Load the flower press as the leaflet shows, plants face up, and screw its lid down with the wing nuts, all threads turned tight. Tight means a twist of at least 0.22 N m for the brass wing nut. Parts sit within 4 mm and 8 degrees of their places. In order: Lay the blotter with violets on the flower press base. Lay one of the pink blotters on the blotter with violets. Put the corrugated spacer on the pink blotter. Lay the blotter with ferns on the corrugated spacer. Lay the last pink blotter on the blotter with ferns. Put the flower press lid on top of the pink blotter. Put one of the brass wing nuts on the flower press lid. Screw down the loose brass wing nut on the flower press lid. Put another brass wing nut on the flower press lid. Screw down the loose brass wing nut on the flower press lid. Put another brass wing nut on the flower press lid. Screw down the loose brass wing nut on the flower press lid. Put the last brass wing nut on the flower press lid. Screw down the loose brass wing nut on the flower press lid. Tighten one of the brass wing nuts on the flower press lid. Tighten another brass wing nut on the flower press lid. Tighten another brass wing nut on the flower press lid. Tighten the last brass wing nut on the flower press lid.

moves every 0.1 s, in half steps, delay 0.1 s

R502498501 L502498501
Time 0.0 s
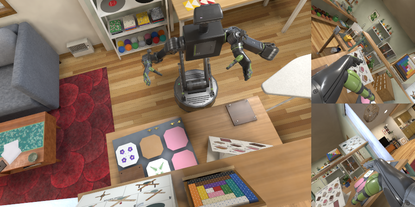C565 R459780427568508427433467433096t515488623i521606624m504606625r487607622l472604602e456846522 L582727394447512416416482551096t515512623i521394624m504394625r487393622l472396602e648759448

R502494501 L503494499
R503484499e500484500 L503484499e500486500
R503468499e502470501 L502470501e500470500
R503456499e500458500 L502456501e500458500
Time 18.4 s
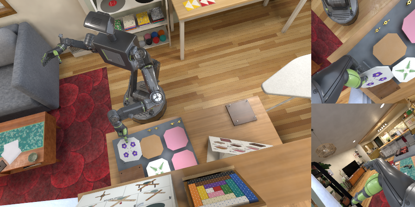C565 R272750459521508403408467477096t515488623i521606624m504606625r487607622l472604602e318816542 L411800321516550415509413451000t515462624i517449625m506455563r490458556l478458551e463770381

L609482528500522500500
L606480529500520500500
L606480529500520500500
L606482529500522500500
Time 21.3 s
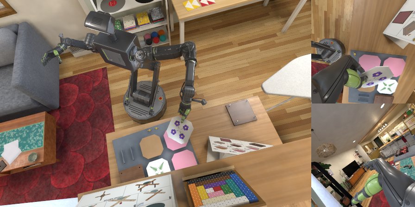C565 R273750459521508403408467477096t515488623i521606624m504606625r487607622l472604602e318815542 L503784345460550423477413456000t515462624i517449625m506455563r490457556l478458551e519736447

B505502510
L497498498 B512504523
B518507536
B524509547
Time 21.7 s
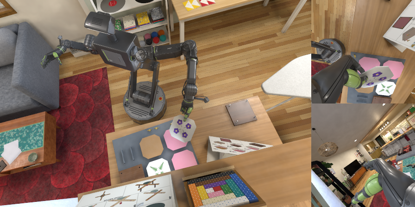C565 R274749451526507404409467473096t515488623i521606624m504606625r487607622l472604602e316815537 L509783348464549421479413455000t515462624i517449625m506455563r490457556l478458551e520736448

B529511556
Lt504484494i502509496 B533513564
B536514570
B538515575
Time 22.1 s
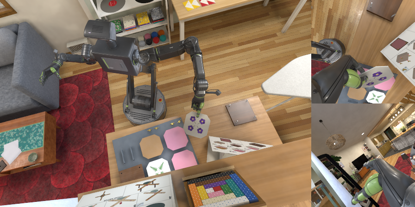C565 R283750410545508411417467455096t515488623i521606624m504606625r487607622l472604602e307815502 L535784357480550416488413452000t516461624i517449625m506455563r490457556l478458551e526736459

B539516577
B538516576
B537515574
B535514570
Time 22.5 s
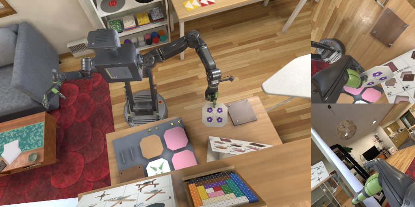C565 R301750372562508422427467439096t515488623i521606624m504606625r487607622l472604602e306815472 L558784371498550413499413450000t516461623i517448625m506455563r490457556l478458551e528736468

B532513563
B528511555
B523509545
B517506534
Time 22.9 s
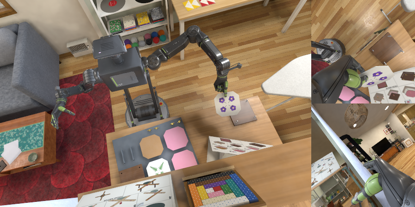C565 R326750340576508436441467426096t515488623i521606624m504606625r487607622l472604602e312815435 L578784390515550415509413451000t516461623i517448625m506455563r490457556l478458551e529736481

B511504522
B505501510
hold
hold
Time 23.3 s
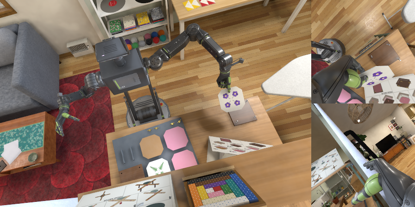C565 R332750334579508439444467424096t515488623i521606624m504606625r487607622l472604602e314815428 L582784394518550415511413451000t516461623i517448625m506455563r490457556l478458551e529736483

hold
hold
hold
hold
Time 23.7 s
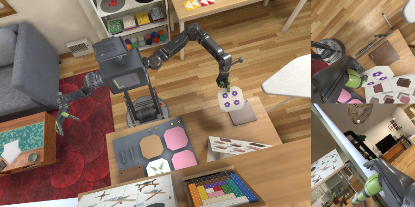C565 R331750335578508438444467424096t515488623i521606624m504606625r487607622l472604602e313815428 L581784395518550415510413451000t516461623i517448625m506455563r490457556l478458551e529736483

hold
hold
L515510497
L536526493
L554542490500498500500
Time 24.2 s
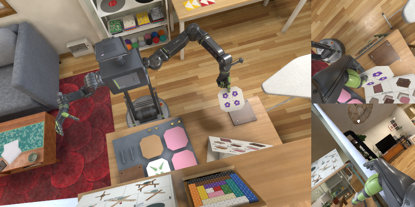C565 R331750335578508439444467424096t515488623i521606624m504606625r487607622l472604602e313815428 L583785395518550415510413451000t516461623i517448625m506455563r490457556l478458551e530736482

L565550487
L569552489500498500500
L562546492
L548536493501496498500
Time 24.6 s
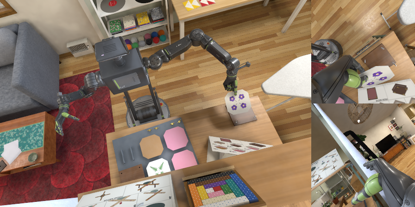C565 R332750335578508439444467424096t515488623i521606624m504606625r487607622l472604602e313815428 L596795393519550415511413452000t516461623i517448625m506455563r490457556l478458551e535741474

L535524492
L516512496
hold
hold
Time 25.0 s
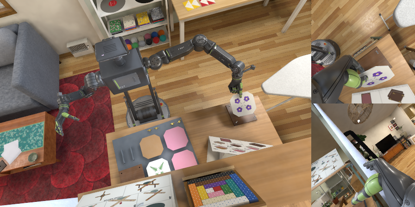C565 R332750335578508439444467424096t515488623i521606624m504606625r487607622l472604602e313815428 L604802392520550416512413452000t516461623i517448625m506455563r490457556l478458551e538745467

hold
hold
hold
Lt505484494
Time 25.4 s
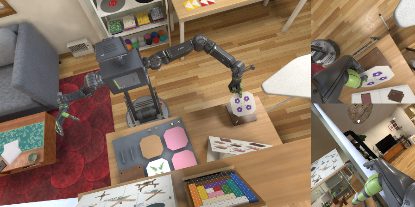C565 R331750335578508439444467424096t515488623i521606624m504606625r487607622l472604602e313815428 L604802392521550416511413452000t516461623i517448625m506455563r490457556l478458551e538745467

L500496500
hold
hold
hold
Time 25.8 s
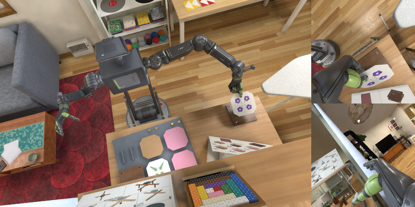C565 R331750335578508439444467424096t515488623i521606624m504606625r487607622l472604602e313815428 L605801392521550416511413452000t517461624i517448625m506455563r490457556l478458551e538745467

L505514484
L510530474
L511540472
L510540478
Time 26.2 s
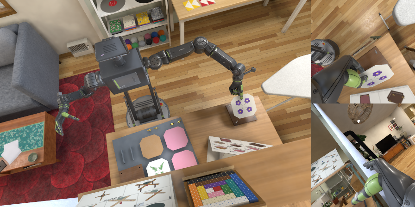C565 R331750335578508439444467424096t515488623i521606624m504606625r487607622l472604602e313815428 L606806389520550416511413452000t517461624i517448625m506455563r490457556l478458551e539747464

L506540485500500500500
L500538493
L498538499
L497538501
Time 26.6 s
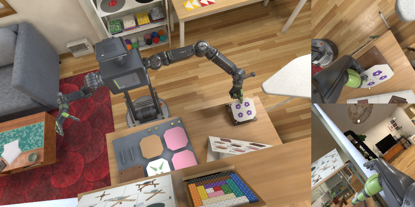C565 R332750335578508439444467424096t515488623i521606624m504606625r487607622l472604602e313815428 L607815386520550416512413451000t517461624i517448625m506455563r490457556l478458551e541750459

L498536503
L498534503
L496530502
L496526502
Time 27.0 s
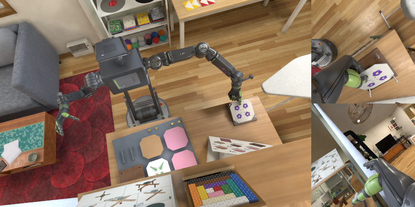C565 R332750335578508439444467424096t515488623i521606624m504606625r487607622l472604602e313815428 L607824387520550416512413451000t517461624i517448625m506455563r490457556l478458551e541752458

L497522501t503485494
L497520501
L498518499
L498516499t502489496i501509497
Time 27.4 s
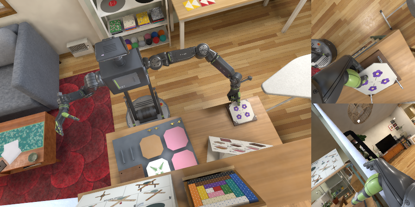C565 R332750335579508439444467424096t515488623i521606624m504606625r487607622l472604602e313815428 L607829388520550416512413452000t517460623i517447625m506455563r490457556l478458551e542753456

Lt501496499i500503499
L498498499t500501500i500499500
Lt500503500i500497500
Lt500505500i500496500
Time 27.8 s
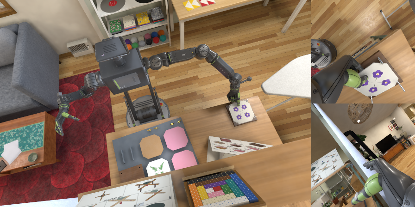C565 R332750335578508439444467424096t515488623i521606624m504606625r487607622l472604602e313815428 L607830388520550416512413452000t517461624i517445625m506455563r490457556l478458551e542754456

Lt500508500i499492499m500502503r500501502l501502502
Lt499506501i498493500m500501504r500502506l501503503
Lm500501508r500501504l500502505
Lr500501503
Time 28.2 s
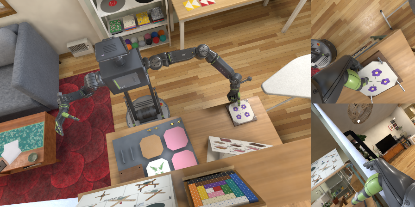C565 R332750335578508439444467424096t515488623i521606624m504606625r487607622l472604602e313815428 L607830388520550416512413451007t516469624i516437625m506456566r490459560l479461553e542754456

Lt499500500m500500503r500500502l500500502
Lm500500502l500500502
L497498501m500500502r500500502
L495498509r500500502l501500502
L494496518m500500502r500500502l501500502
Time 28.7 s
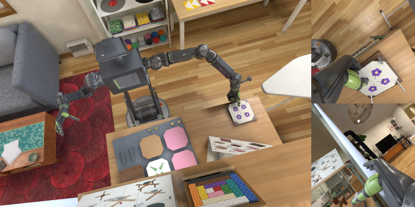C565 R332750335578508439444467424096t515488623i521606624m504606625r487607622l472604602e313815428 L607830388520550416512413452007t515469624i515436625m506457572r490459563l478461557e542754456

L493496521m500500502r500500502
L494496519l500500501
L494498518r500501501
L494498519
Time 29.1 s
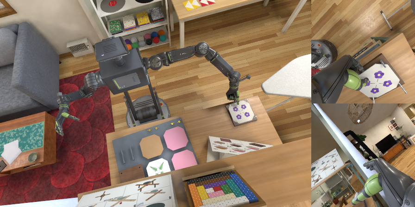C565 R331750335578508439444467424096t515488623i521606624m504606625r487607622l472604602e313815428 L606830392521550416512413452007t515469624i515436625m506457574r490459565l479461559e541752459

L492494523
L492484523
L494466518
L494452510
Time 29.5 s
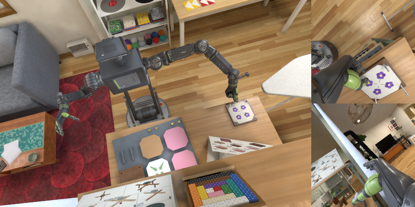C565 R332750335578508439444467424096t515488623i521606624m504606625r487607622l472604602e313815428 L605829397521550416512413451007t515469624i515436625m506457574r490460566l479461559e540749462

L487440502500502500500
L477438492500508500500
L460456477502520501500e492490518
L447480463502530501500e499504506
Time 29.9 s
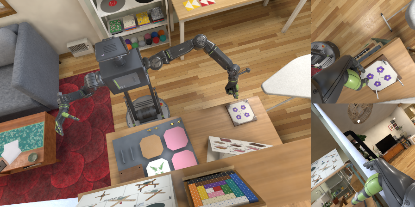C565 R331750335578508439444467424096t515488623i521606624m504606625r487607622l472604602e313815428 L602817398519550415510413451007t515469624i515436625m506457574r490460566l479461559e538743468

L437494452502536501500
L431498447500538500500
L427498446500538500500
L427498446503538499500
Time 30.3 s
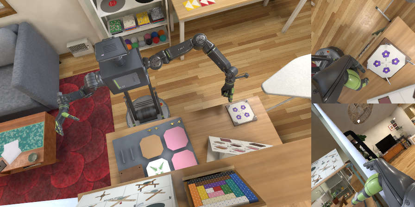C565 R332750335578508439444467424096t515488623i521606624m504606625r487607622l472604602e313815428 L589815389497551414498414449007t515469624i515436625m506457574r490460566l479461559e538744468

L427498446503538499500
L430500446500538500500
L430500446500536500500
L428498445502536501500
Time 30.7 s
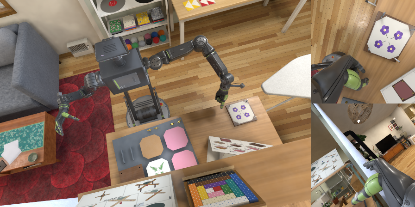C565 R331750335578508439444467424096t515488623i521606624m504606625r487607622l472604602e313815428 L570815376471552420482414452007t515469624i515436625m506457574r490460566l479461559e540747464

L428498445503538499500
L430498446501538498500
L428498445501536498500
L428498445500536500500
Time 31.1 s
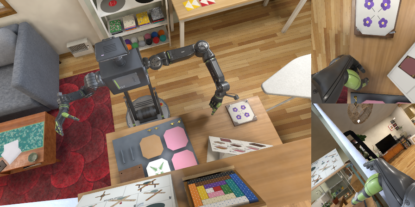C565 R331750335578508439444467424096t515488623i521606624m504606625r487607622l472604602e313815428 L556815366452553430470415457007t515469624i515436625m506457574r490460566l479461559e541751458

L428498445500538500500
L428498445501538498500
L429498443501536498500
L429498443501536498500e499526433
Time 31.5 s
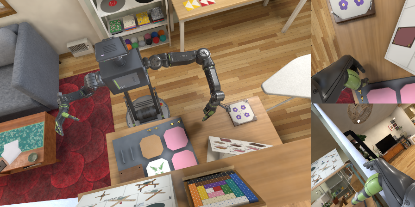C565 R331750335578508439444467424096t515488623i521606624m504606625r487607622l472604602e313815428 L540815355435553446459416466007t515469624i515436625m506457574r490460566l479461559e543758447

L430498446502536501500e496522431
L434498450500532500500
L445500459501526498500
L458498469501520498500
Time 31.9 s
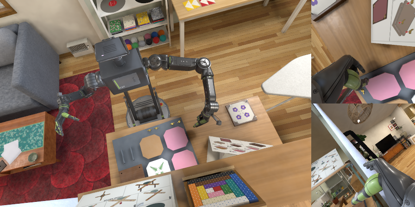C565 R331750334578508439444467424096t515488623i521606624m504606625r487607622l472604602e313816428 L523815343423554467450416479007t515469624i515436625m506457574r490460566l479461559e542764429

L468498479500516500500
L480498486500510500500
hold
hold
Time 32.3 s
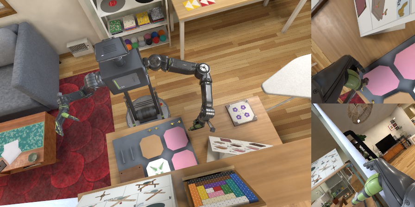C565 R331750334578508439444467424096t515488623i521606624m504606625r487607622l472604602e313816428 L517815339420555475448416483007t515469624i515436625m506457574r490460566l479461559e540765425

L499498502
hold
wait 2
L501500503
hold
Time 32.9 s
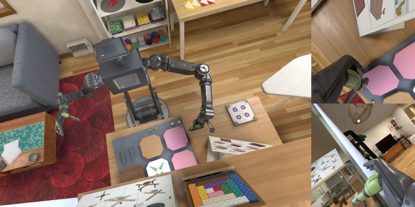C565 R331750334578508439444467424096t515488623i521606624m504606625r487607622l472604602e313816428 L517815339420555475448416483007t515469624i515436625m506457574r490460566l479461559e540766424

L499498502
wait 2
L490518497498500503500
L481540494497500505500
L477550492499500506500
